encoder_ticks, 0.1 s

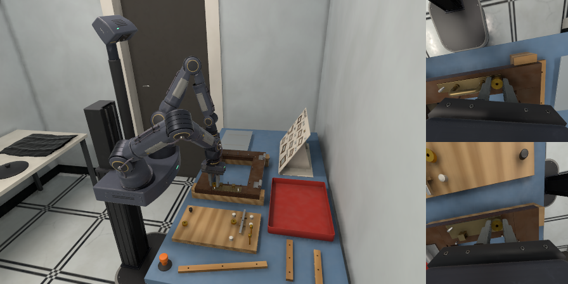R joints -4 57 31 107 -63 51 -6, 397 -7 101, 0 0 -100, -99 11 0, 24. L joints 4 29 -21 131 -32 16 -7, 314 304 94, 1 0 -100, 26 97 0, 24. Torso joints 592. Base. Camera 705 -1111 907, -24 86 -45, 97 24 -5
2002,2699,2395,3267,1335,2626,1981,24,2093,2375,1804,3538,1689,2230,1966,24,592,0,0,2048

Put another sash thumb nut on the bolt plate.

2000,2706,2388,3266,1327,2618,1986,12,2097,2373,1806,3537,1690,2232,1963,12,592,0,0,2048
